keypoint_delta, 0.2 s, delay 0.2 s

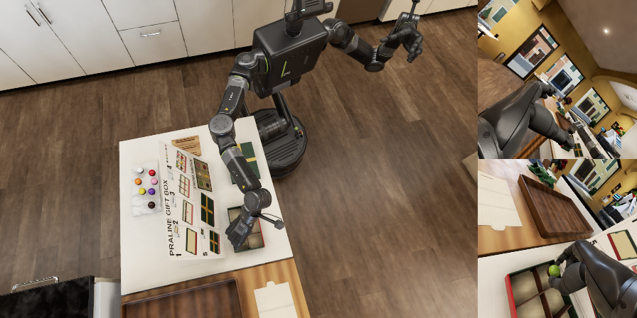R -31 1030 152, -5 100 -7, -60 -9 -79, 13, tips 15 27 124, 15 65 126, 6 45 65, -10 42 57, -22 41 52. L 542 708 780, -84 -5 -54, -53 25 81, 96, tips 15 12 123, 21 -106 124, 4 -106 125, -13 -107 122, -28 -104 102. Base. Camera 1940, -3 90 43, 100 4 0

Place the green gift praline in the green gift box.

R499507499493499492508501512t500506498i502493498m500500500r500500500l500500500 L500500500500500501500499501 B500500500
